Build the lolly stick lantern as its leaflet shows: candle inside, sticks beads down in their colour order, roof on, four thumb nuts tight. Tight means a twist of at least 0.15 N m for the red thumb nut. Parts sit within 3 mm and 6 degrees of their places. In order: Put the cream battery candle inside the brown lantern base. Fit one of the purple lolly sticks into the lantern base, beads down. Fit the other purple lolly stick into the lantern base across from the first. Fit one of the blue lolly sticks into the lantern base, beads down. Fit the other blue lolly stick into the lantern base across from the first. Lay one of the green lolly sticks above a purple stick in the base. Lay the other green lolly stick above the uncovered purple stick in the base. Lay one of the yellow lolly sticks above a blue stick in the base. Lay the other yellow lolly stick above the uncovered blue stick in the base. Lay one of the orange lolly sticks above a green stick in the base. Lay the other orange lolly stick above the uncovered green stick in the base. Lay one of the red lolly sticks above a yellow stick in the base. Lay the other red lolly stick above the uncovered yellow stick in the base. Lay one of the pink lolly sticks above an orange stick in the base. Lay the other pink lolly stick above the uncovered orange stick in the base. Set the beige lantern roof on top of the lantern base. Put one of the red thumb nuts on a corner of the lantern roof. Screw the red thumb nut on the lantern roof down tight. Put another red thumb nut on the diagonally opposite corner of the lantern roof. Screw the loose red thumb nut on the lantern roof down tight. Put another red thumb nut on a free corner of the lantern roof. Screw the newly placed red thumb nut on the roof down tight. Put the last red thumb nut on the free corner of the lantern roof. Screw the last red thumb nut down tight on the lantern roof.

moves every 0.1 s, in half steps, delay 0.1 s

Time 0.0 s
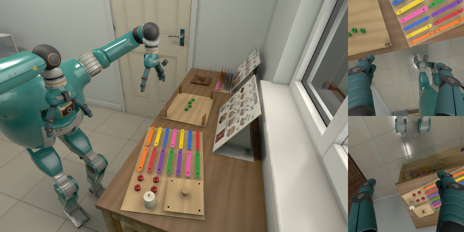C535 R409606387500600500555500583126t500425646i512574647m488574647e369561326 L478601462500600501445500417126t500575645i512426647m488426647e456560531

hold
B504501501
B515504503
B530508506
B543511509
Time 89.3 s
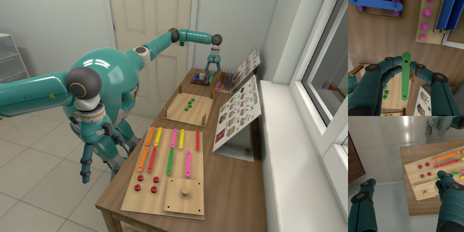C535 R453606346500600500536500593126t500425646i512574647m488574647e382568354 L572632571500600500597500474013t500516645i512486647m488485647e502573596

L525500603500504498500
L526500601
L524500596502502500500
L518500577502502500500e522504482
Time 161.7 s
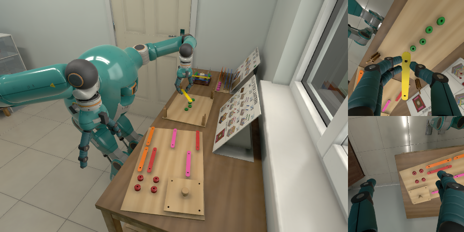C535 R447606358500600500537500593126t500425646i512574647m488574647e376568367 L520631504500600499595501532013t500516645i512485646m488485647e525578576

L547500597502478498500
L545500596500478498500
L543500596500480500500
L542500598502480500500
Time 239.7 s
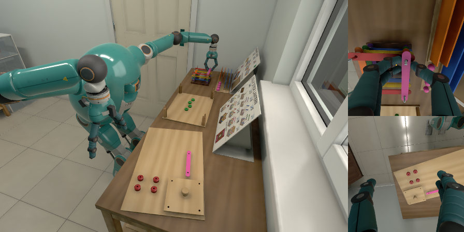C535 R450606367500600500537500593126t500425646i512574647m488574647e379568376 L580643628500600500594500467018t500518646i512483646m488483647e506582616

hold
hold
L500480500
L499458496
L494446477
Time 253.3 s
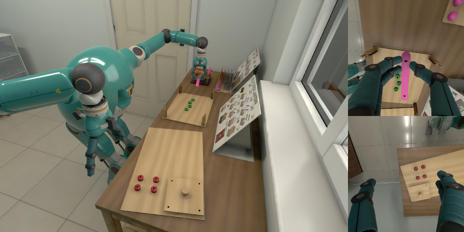C535 R453606352500600500531500595126t500425646i512574647m488574647e381568356 L548634560500600500598500478013t500515645i512485647m488485647e488575606

L514500609502506498500
L514500609
L514500607500504500500
L514500607500504500500
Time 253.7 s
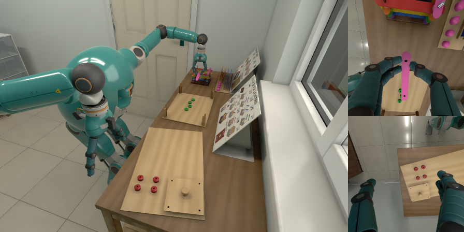C535 R453606352500600500531500595126t500425646i512574647m488574647e381568356 L550634581501600500597499475013t500515645i512485647m488485647e480570609

L514500607500504500500
L514500607500504500500
L514502609502504498500
L514502607502506498500
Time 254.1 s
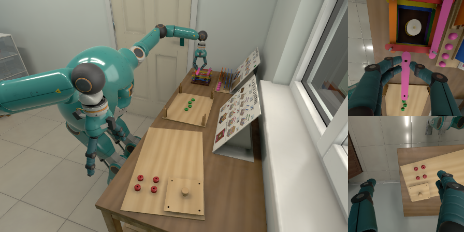C535 R453606352500600500531500595126t500425646i512574647m488574647e381568356 L554634608500600499596500472013t500515645i512485647m488485647e479570609

L513500602
L509502579502504500500
L508502554
L505500527
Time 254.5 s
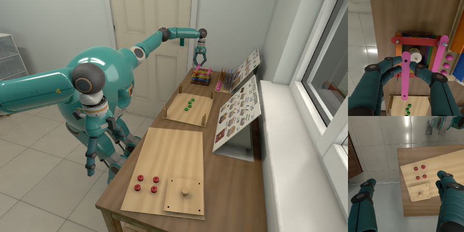C535 R453606352500600500531500595126t500425646i512574647m488574647e381568356 L556634629500600499595500469013t500515645i512485647m488485647e485576608

hold
hold
hold
hold
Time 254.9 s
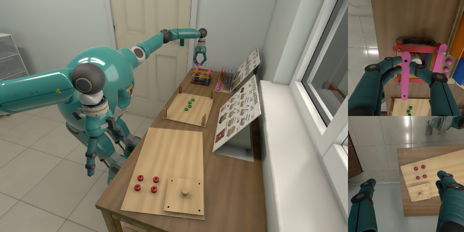C535 R453606352500600500531500595126t500425646i512574647m488574647e381568356 L557634633500600500595500468013t500515645i512485647m488485647e487577607

L494500509
L488502518500502500500
L486502522
L486502518
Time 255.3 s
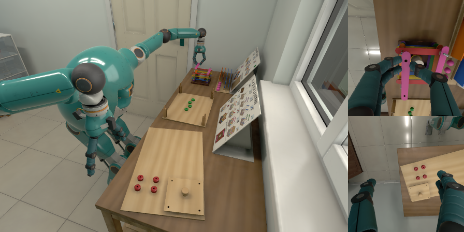C535 R453606352500600500531500595126t500425646i512574647m488574647e381568356 L555634635500600500595500467013t500515645i512485647m488485647e486577608

L492502511
L497504506
L500508502
L500512500
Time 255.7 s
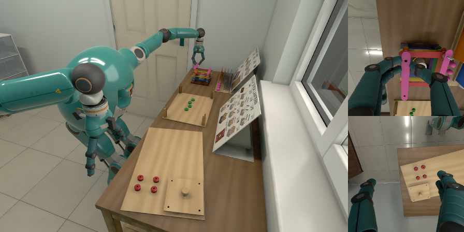C535 R453606352500600500531500595126t500425646i512574647m488574647e381568356 L554635637500600500595500467013t500515645i512485647m488485647e485576608

L500512500
L500512500
L500508500
L500504500
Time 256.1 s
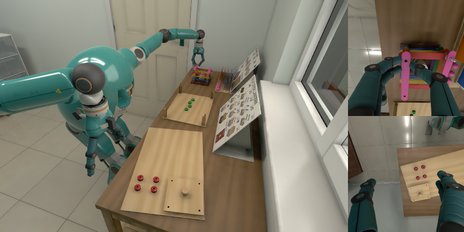C535 R453606352500600500531500595126t500425646i512574647m488574647e381568356 L554638637500600500595500467013t500515645i512485647m488485647e485577608

hold
hold
hold
L500512498
L500522498
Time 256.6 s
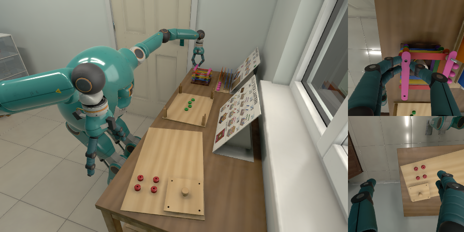C535 R453606352500600500531500595126t500425646i512574647m488574647e381568356 L554638637500600500595500467013t500515645i512485647m488485647e485577608

L500520500
L500512500t500494498i500506498m500506498
L500508500t500498499i500502499m500502499
L500506500t500501500i500499500m500499500
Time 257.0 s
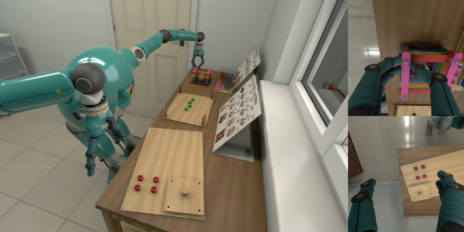C535 R453606352500600500531500595126t500425646i512574647m488574647e381568356 L554642637500600500595500467013t500515645i512485647m488485647e485578608

L500504500t500502500i500498500m500498500
Lt500503500i500496500m500496500
L500502500t500503500
hold
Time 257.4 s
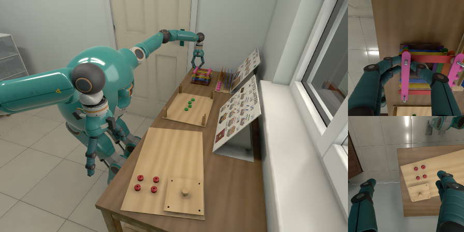C535 R453606352500600500531500595126t500425646i512574647m488574647e381568356 L554643637500600500595500467017t500517646i512483647m488483647e485578608

hold
Lt500501500
L500496500
L500480500
L499462496498500500500t500504500i500497500m500497500
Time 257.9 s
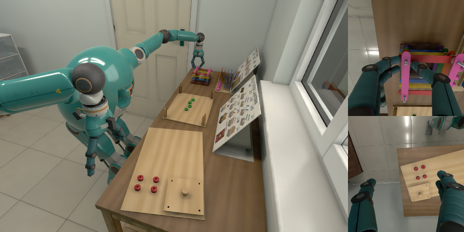C535 R453606352500600500531500595126t500425646i512574647m488574647e381568356 L554643637500600500595500467023t500520646i512480647m488480647e485578608

L498454477t500505500i500495500m500495500
L497458453
L494474424500498500500
L492492403500496500500
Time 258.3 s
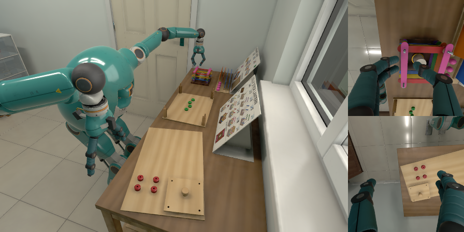C535 R453606352500600500531500595126t500425646i512574647m488574647e381568356 L554635634501600500595499467029t500524646i512477647m488477647e482574609

L492500395
L492500393500496500500
L492500395
L492502395498498502500
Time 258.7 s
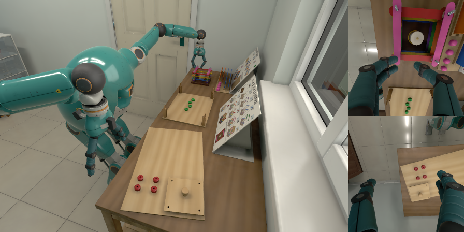C535 R453606352500600500531500595126t500425646i512574647m488574647e381568356 L552633610501600501595499470033t500525646i512475647m488475647e477567609

L492502395498496502500
L492502393
L494500393498496500500
L492500393
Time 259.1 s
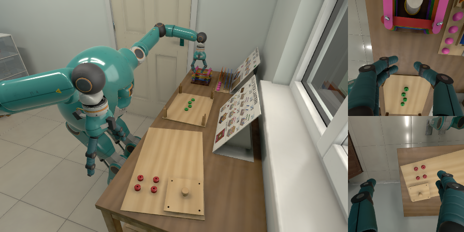C535 R453606352500600500531500595126t500425646i512574647m488574647e381568356 L550633589500600500596500472033t500525646i512475647m488475647e479568609

L492500395500498502500
L492500395500496502500e548540483
L494502395e552536475
L494502395498496500500e557542468
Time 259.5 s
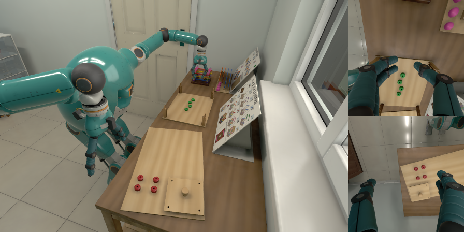C535 R453606352500600500531500595126t500425646i512574647m488574647e381568356 L548633565500600500597500474033t500525646i512475647m488475647e487576606

L492502395e560546461
L492502393500498500500e562540451
L492500393500496500500
L492500393
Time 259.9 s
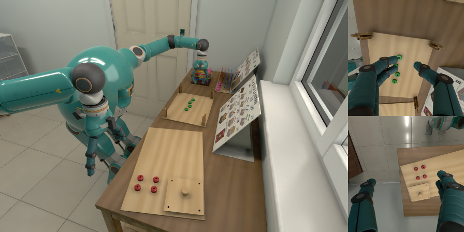C535 R453606352500600500531500595126t500425646i512574647m488574647e381567356 L547634542501600500597499477033t500525646i512475647m488475647e501585597

L492502395500496502500
L492500395
L492500395498498500500e545504423
L492500395498496500500e540492420
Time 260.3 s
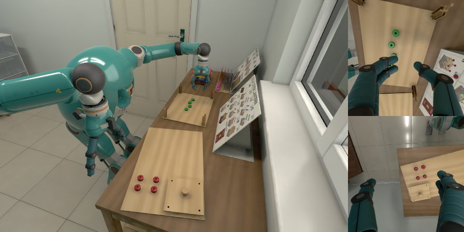C535 R453606352500600500531500595126t500425646i512574647m488574647e381567356 L545634515500600500598500480033t500525646i512475647m488475647e514592581

L492500395500496500500e537500413
L494502395e532494408
L494502393500498500500e526482407
L492500393498496500500
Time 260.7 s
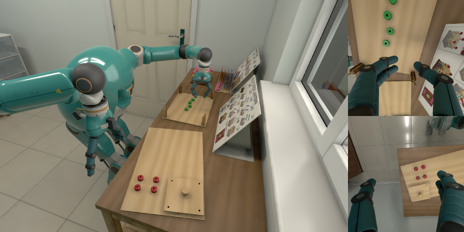C535 R453606352500600500531500595126t500425646i512574647m488574647e381567356 L543634495500600500598500482033t500525646i512475647m488475647e522591562

L492500395498496500500
L492498395498496498500
L492502395
L492504393500498500500
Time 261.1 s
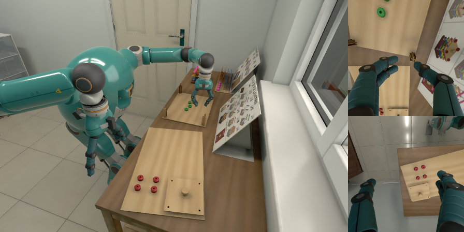C535 R453606352500600500531500595126t500425646i512574647m488574647e382568356 L542634471500600500599500484033t500525646i512475647m488475647e525589540

L492506393500496500500
L492506395
L492506395498496500500
L493508399
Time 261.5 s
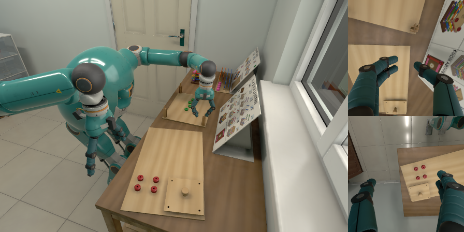C535 R453606352500600500531500595126t500425646i512574647m488574647e382568356 L539635445500600501599500487033t500525646i512475647m488475647e522588516

L495508422498498498500
L496504448
L499502473
hold
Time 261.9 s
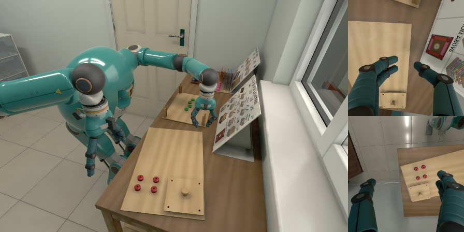C535 R453606352500600500531500595126t500425646i512574647m488574647e382568356 L538636427500600500599500489033t500525646i512475647m488475647e513587497

hold
hold
B500499500
B500496500
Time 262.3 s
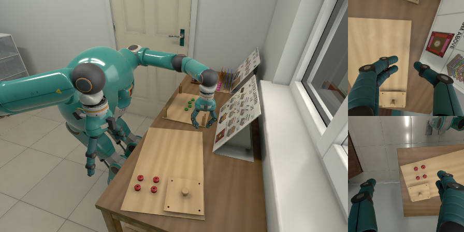C535 R453606352500600500531500595126t500425646i512574647m488574647e382568356 L538637426501600500599499489033t500525646i512475647m488475647e512587496

B500492500
B500488500
B500484500
B501480500
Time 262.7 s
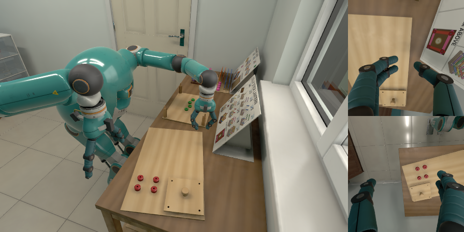C535 R453606350500600500531500595126t500425646i512574647m488574647e381568353 L537637424501600500599499489033t500525646i512475647m488475647e511587493

B501477500
B501474500
B500471500
B500469500
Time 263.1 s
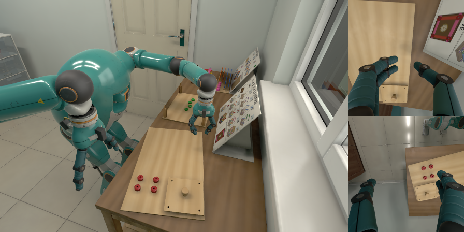C535 R450606339500600500531500595126t500425646i512574647m488574647e378568343 L534637414501600500599499489033t500525646i512475647m488475647e509587483

B501467500
B501465500
B501463500
B501462500
